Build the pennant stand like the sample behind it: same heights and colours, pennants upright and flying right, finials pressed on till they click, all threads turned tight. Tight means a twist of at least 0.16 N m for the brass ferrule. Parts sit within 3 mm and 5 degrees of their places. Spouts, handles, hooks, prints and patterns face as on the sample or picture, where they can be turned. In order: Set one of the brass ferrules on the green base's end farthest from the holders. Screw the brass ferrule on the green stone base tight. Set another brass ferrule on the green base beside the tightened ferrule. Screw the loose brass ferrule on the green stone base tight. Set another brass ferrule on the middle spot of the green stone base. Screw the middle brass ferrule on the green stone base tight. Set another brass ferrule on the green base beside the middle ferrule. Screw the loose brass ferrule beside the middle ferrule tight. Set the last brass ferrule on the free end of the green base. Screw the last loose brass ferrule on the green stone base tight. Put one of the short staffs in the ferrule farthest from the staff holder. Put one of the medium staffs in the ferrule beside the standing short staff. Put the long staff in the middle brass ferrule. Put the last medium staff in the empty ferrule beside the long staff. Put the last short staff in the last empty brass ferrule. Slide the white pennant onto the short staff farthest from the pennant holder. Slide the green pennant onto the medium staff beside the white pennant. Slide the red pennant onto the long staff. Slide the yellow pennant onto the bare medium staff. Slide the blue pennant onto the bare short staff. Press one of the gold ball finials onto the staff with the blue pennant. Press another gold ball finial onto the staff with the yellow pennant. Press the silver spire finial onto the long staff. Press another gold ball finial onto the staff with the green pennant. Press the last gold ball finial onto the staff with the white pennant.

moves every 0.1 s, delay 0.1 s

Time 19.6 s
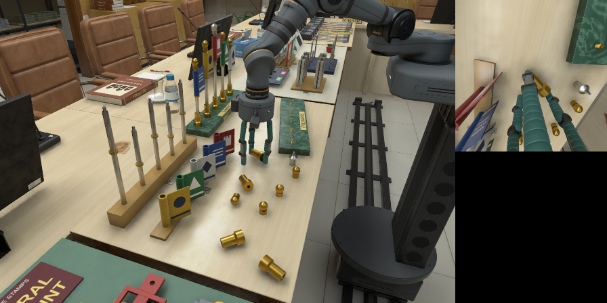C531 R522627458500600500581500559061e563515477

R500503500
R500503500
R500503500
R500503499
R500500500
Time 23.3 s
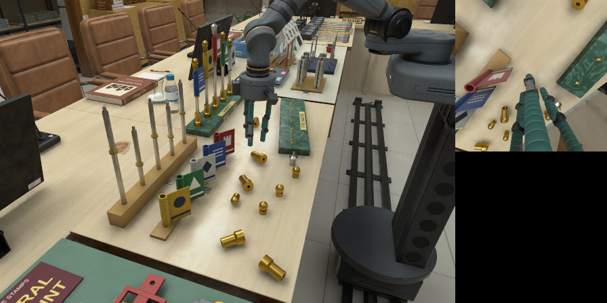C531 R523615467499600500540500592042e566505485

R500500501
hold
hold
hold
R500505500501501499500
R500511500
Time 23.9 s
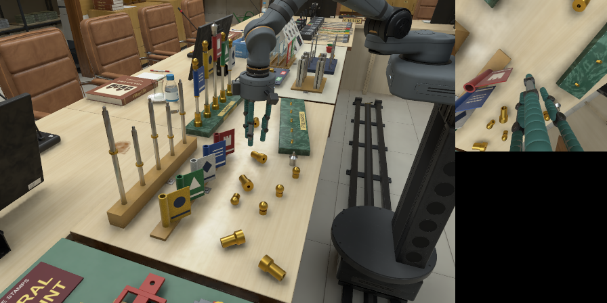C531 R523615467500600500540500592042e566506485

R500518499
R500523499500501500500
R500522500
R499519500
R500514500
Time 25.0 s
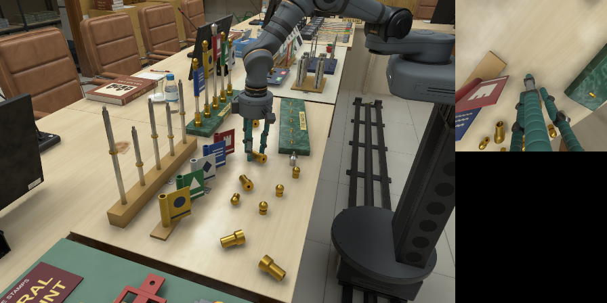C531 R523628467500600501541499591042e562515483

hold
hold
hold
hold
R500500500
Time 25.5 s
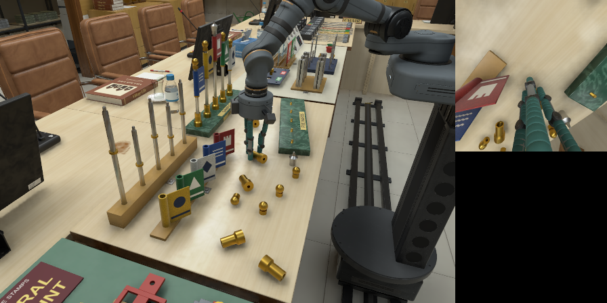C531 R523629467500600501541499591027e562515483

hold
hold
R500498499
R501495498
R502492497
R503490496
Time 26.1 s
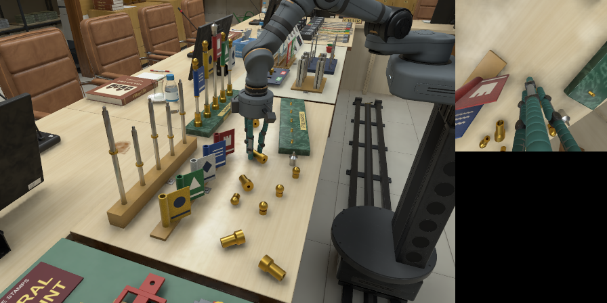C531 R523627466500600501541499591027e563513483

R505488494502500501500
R506488491504500503500
R507490489507500505500
R508491489510500507500
R509493488511500507500
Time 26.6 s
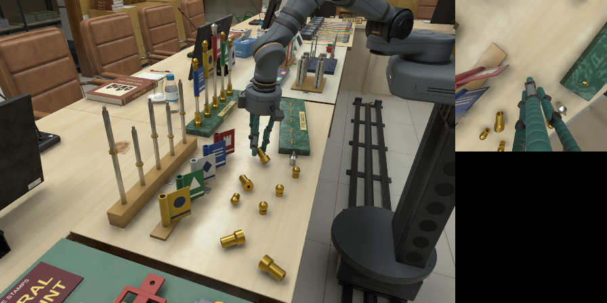C531 R526622462495600508541495591027e567508478

R509495487510500507500
R508498488509500506500
R507500489508500505500
R506502491505500504500
R505503494503500502513
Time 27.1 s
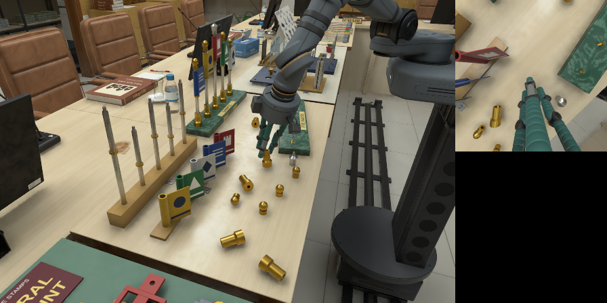C531 R530620456483595525543484589027e575507463

R503502498501500501500
R500501499
hold
R500500500
R501501500498500498500
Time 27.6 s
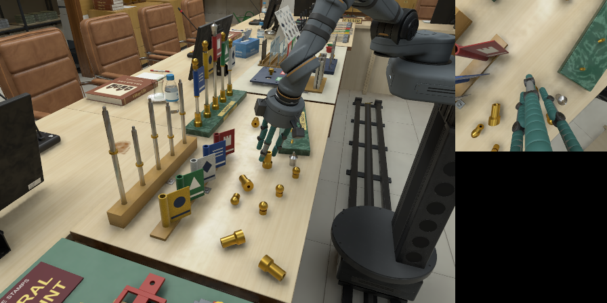C531 R531620455482595526543484589040e576507461

R501502499496500496500
R501504499492500494500
R502506498489500493500
R502506498488500492500
R502505498489500491500
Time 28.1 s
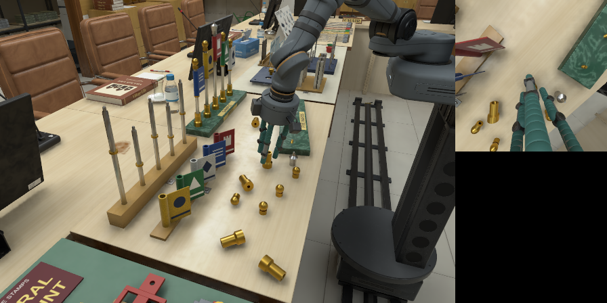C531 R532622454493599511541493591040e572507468

R501504498491501493500
R501503498493501495500
hold
R500500499498500499500
hold
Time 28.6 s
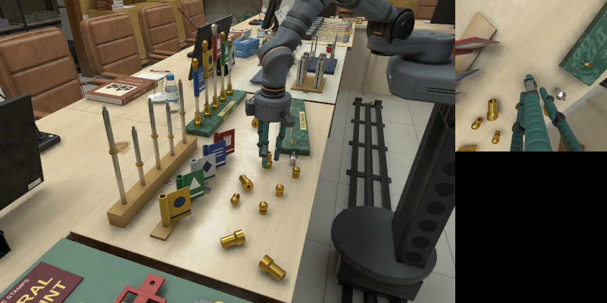C531 R532624453500600501542499591040e569509473

hold
hold
R500500499
R501500498500500500473
R501500498
hold
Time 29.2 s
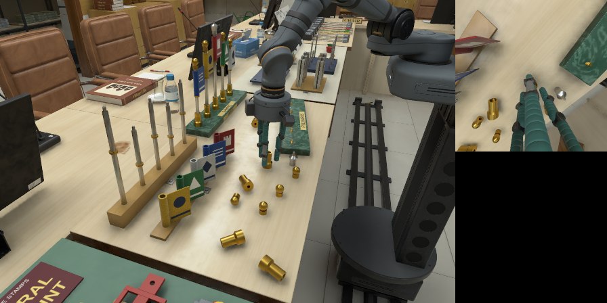C531 R533624452501600501542499591037e569509473

hold
hold
hold
hold
hold
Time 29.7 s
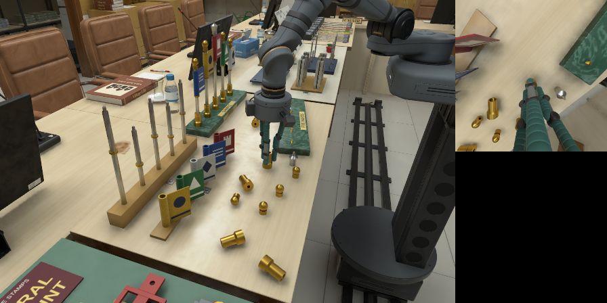C531 R533624452501600501542499591020e569509473

R500500500500500500490
hold
hold
hold
hold
R500490500
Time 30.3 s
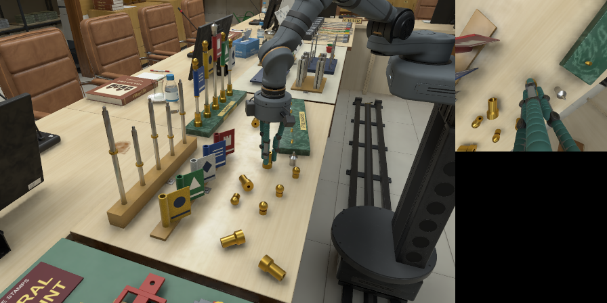C531 R533624452501600501542499591020e569509473

R500480501500499500500
R503470508500497500500
R507467518500494500500
R511471533500489499500
R515478546500485499500
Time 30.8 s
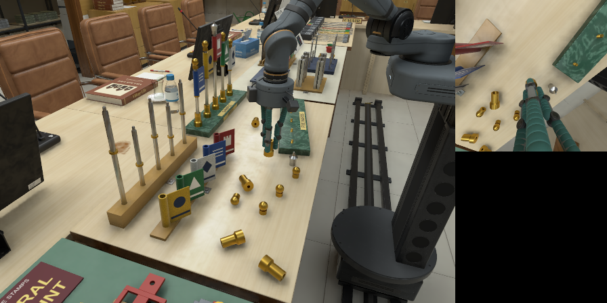C531 R534613456500600500537500593020e573500477

R517482551500483499500
R518483551500483499500
R518483550501483499500
R518483550501483499500
R517483551501483499500
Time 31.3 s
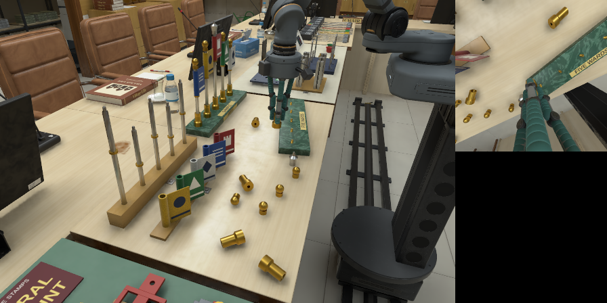C531 R544601484499600500505500600020e583483501

R517483551500483498500
R517483551500483498500
R518483550501483499500
R517482550501483500500
R517482550501483499500
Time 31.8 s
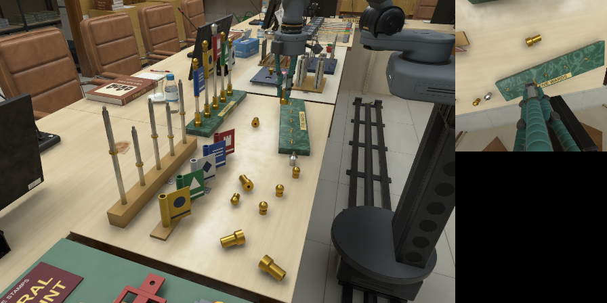C531 R553592511500600500473500596020e595475520

R517483551500483499500
R517483551500483499500
R518483551501483499500
R517483550501483499500
R516483549501483500500
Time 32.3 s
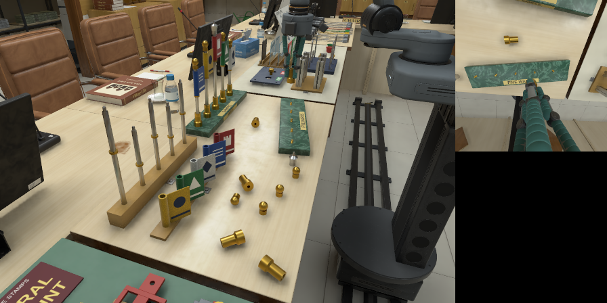C531 R562584536500600500447500585020e606472534

R515484546500484500500
R512487537500487499500
R508491525501491499500
R504496513501495500500
R501498505
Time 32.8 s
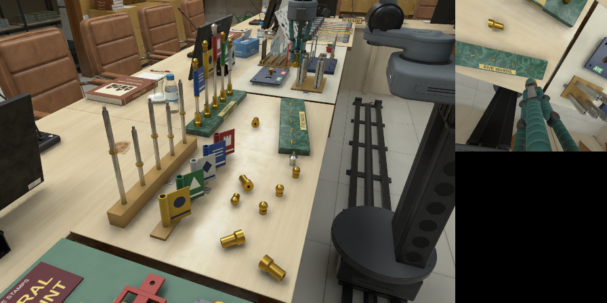C531 R569576557501600500427501569020e616470544

hold
hold
hold
R500502500
R500506500e500506500
R500513500e500514500
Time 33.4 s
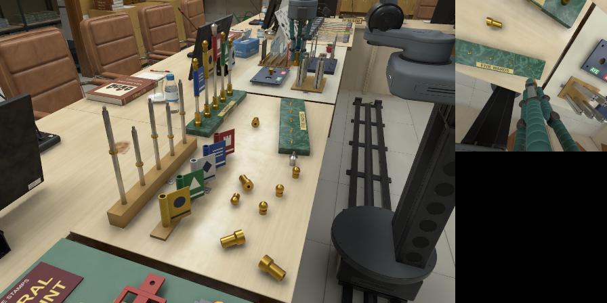C531 R569577558500600500426500568020e617471545

R500519500e500520500
R500524500e498522500
R500525500e498522500
R500524500e498522501
R500521500e500521500
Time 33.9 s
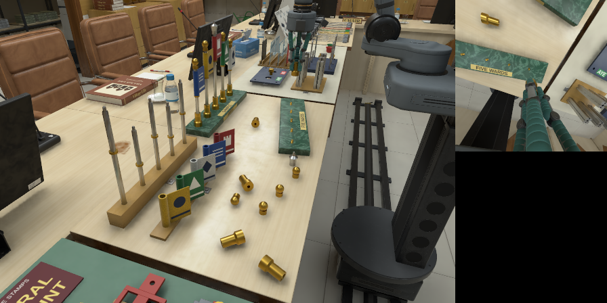C531 R569587558500600500426500568020e616480545

R500520500e500521500
R500520500e501521500
R500520500e501521500
R500520500e501521500
R500520500e500521500
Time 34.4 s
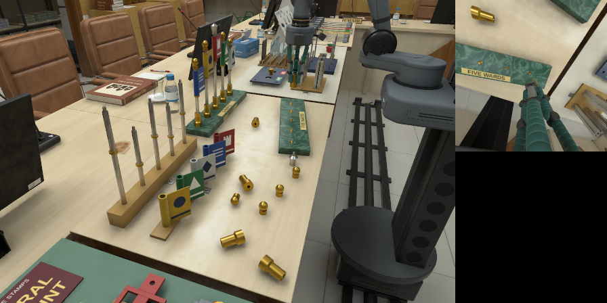C531 R569599558500600500426500568020e616491545

R500520500e500521500
R500519500e501521500
R501517500e502521499
R501513500e504518499
R500506499e502510499
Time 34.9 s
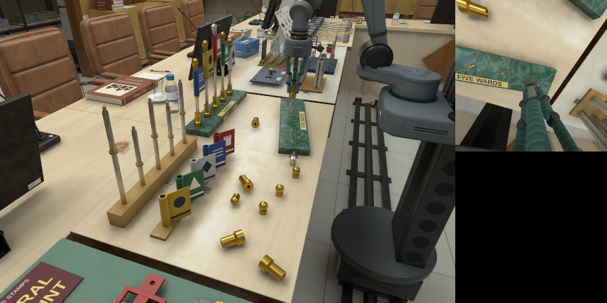C531 R569610558500600500426500568020e616503545

Re500503500
hold
hold
hold
R500502501
R500504501
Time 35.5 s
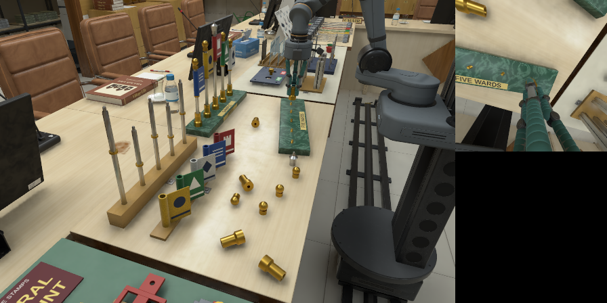C531 R569611558500600500426500568020e617505545

R499505501
R499505501
R499505501
R500505501
R500505500
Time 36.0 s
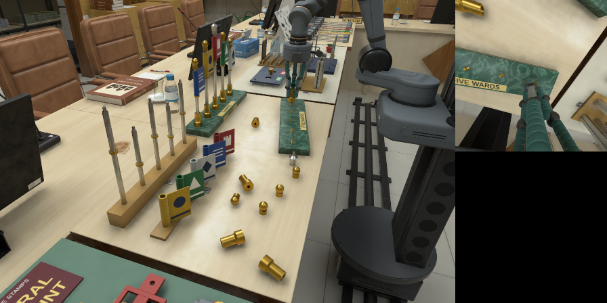C531 R569614559500600500426500568020e615506546

R500505500
R500506500
R500506499
hold
R500499500
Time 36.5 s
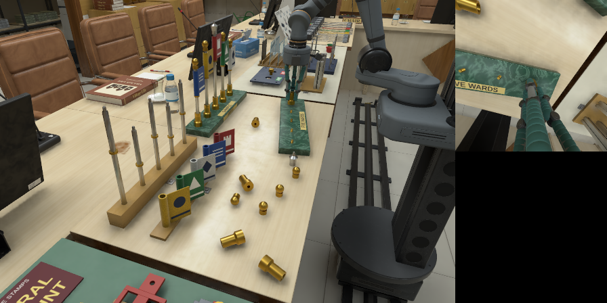C531 R569616559500600500426500568020e613506546

hold
hold
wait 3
R500499499
R500499499500500500504
R500499499500503500500
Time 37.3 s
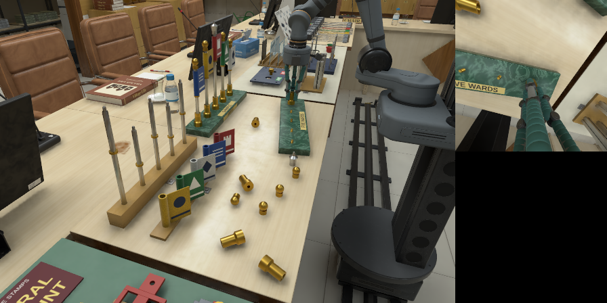C531 R569616559500600500426500568020e614506546

R500499499500507500500
R500500499500517500500
R500500499500529500500
R500500499500542500500
R500500499500550500500
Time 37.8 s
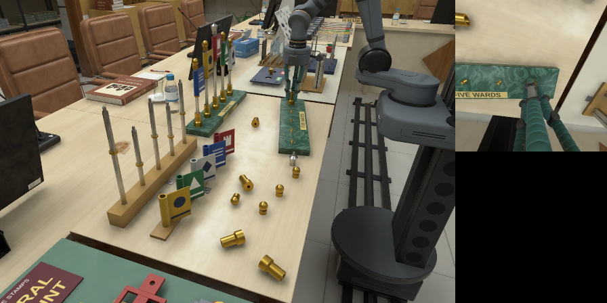C531 R569616559500600500445500584020e613506545

R500500499500555500500
R500500499500556500500
R500500499501555500500
R500500499501555500500
R500500499501556501500
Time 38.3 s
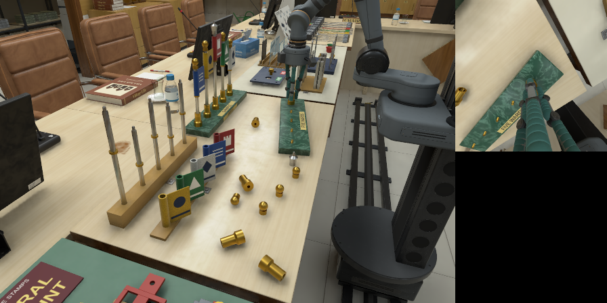C531 R569617559501600500547499588020e611506542

R500500499501556501500
R500500499500556501500
R500500499500556500500
R500500499500556500500
R500499499501555500500
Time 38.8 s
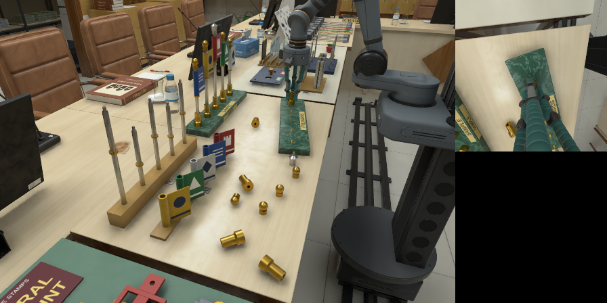C531 R569617559500600500599500516020e610506539

R500499499501555500500
R500500499501556501500
R500500499501556501500
R500500499501555500500
R500500499500555500500
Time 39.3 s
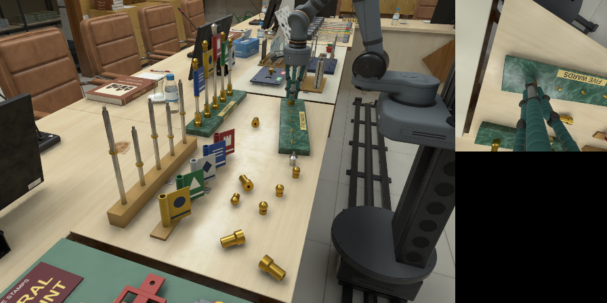C531 R569617559500600501565500424020e608506535

R500500499500554500500
R500500499500547500500
R500500499500536500500
R500500499500521500500
hold
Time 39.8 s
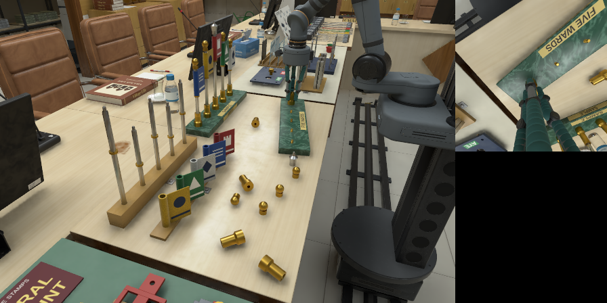C531 R569617559501600500479500402020e606506532

hold
hold
R500500499500498500510
R500500499500493500507
R501500499500482500500
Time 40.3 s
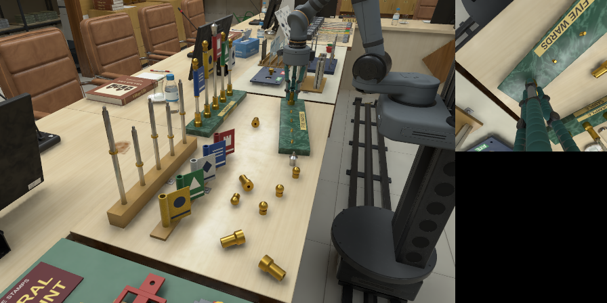C531 R569617559501600500479500402024e606506532

R501500500500470500500
R500500501500458500500
R500500501499449500500
R500500500499445499500
R500500500499444500500
